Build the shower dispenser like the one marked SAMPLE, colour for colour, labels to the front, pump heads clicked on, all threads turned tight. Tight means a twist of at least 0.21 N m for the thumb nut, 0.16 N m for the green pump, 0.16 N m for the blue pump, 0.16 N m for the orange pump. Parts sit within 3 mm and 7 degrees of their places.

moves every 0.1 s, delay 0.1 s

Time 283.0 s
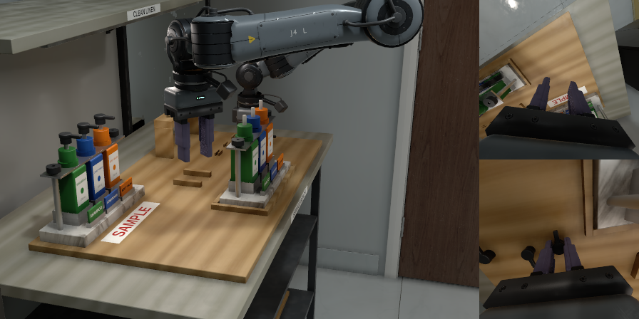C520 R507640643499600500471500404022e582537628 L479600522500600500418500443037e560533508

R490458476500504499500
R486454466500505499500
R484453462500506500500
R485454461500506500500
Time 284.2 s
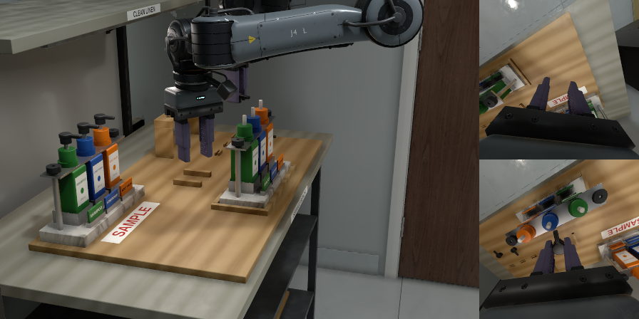C520 R499590590500600501445500416022e576537637 L480600522500600500418500443037e560533508

R508500469499505500500
R504505483
hold
hold
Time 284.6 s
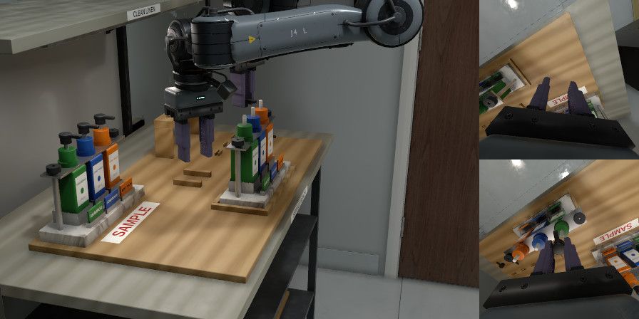C520 R502590578500600500440500420022e570537635 L480600522500600500418500443037e560533508

R500500500
hold
hold
hold
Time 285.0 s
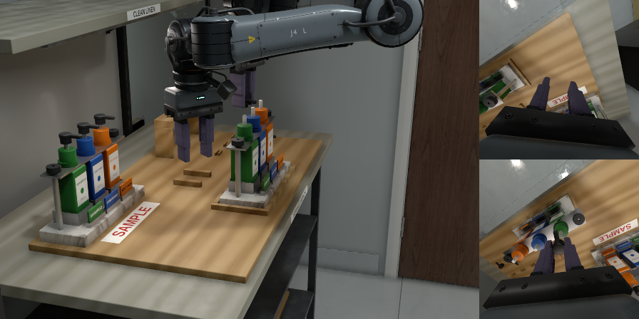C520 R502590578500600500440500420022e570537635 L479600522500600500418500443037e560533508

hold
R501503496
R503505493
R503506493
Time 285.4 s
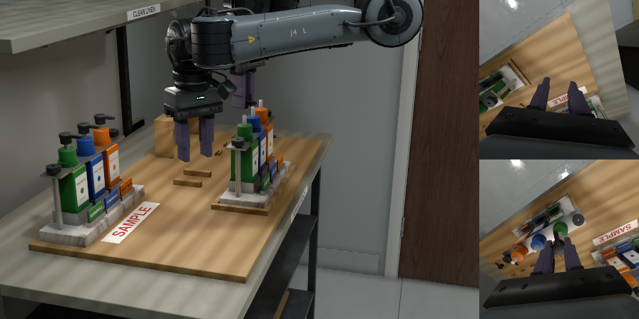C520 R502591577500600500440500420022e570537635 L479600522500600500418500443037e560533508

R501506496
R500506498
R500505500500499500500
R500503500500494500500
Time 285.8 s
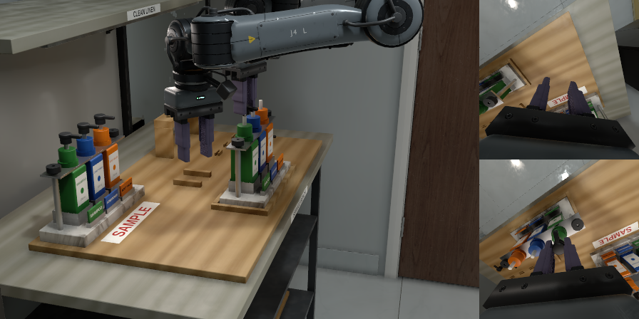C520 R503593575500600500441500420022e570537633 L479600522500600500418500443037e560533508

R500503500500488500500
R500503500500485500500
R501503500500485500500
R501504500500485500500
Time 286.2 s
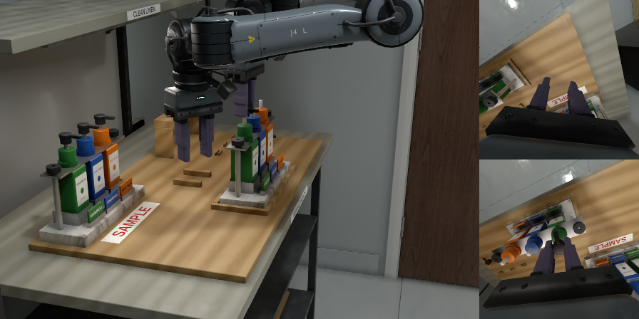C520 R503594575500600500456500410022e571537633 L479600522500600500418500443037e560533508

R501505501500485500500
R501504501500491500500
hold
hold
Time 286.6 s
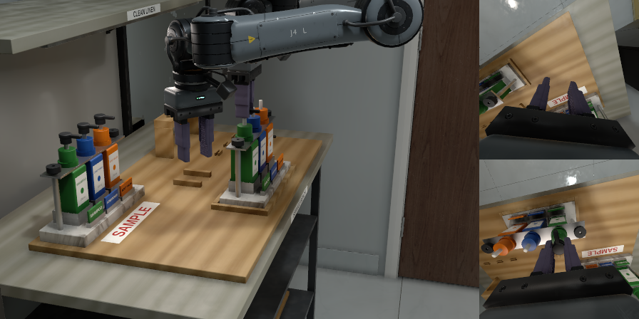C520 R503595575499600500471500404022e572537633 L479600522500600500418500443037e560533508

R501505501
R501508501
R502510501
R502511502
